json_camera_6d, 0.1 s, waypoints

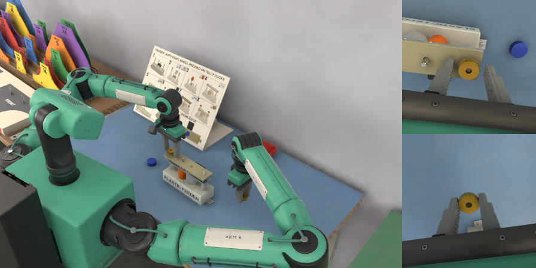R 135 200 1328, 0 80 59, -68 43 -59, 28. L -108 60 1507, 0 81 59, -70 -42 58, 46. Base. Camera 1924, 0 -81 -59
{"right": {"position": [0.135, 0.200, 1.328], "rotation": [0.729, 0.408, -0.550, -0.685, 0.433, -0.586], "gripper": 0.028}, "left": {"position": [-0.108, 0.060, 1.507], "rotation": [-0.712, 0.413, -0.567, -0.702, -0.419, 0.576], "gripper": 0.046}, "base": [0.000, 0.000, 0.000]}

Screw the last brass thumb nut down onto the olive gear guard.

{"right": {"position": [0.136, 0.200, 1.328], "rotation": [0.731, 0.403, -0.550, -0.682, 0.442, -0.583], "gripper": 0.000}, "left": {"position": [-0.108, 0.060, 1.507], "rotation": [-0.704, 0.416, -0.575, -0.710, -0.415, 0.569], "gripper": 0.050}, "base": [0.000, 0.000, 0.000]}
